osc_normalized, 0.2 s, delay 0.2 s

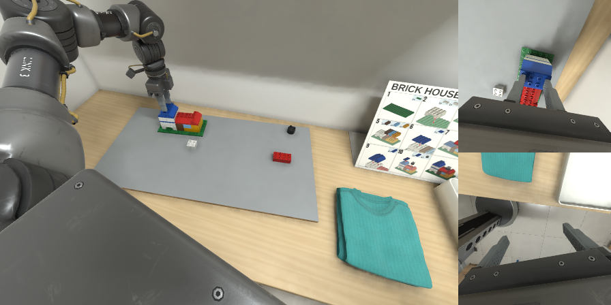R 313 -409 284, 0 0 -100, 61 -79 0, 110. L 519 580 124, 0 0 -100, 91 40 0, 37. Base. Head 32 51. Camera 115 40 605, 53 33 -78, 53 -85 0

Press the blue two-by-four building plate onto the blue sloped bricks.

[0.000, 0.000, 0.000, 0.000, 0.000, 0.000, -1.00, 0.024, -0.046, 0.066, 0.000, -0.001, -0.021, 0.31, 0.000, 0.000, 0.000, 0.000, 0.000]
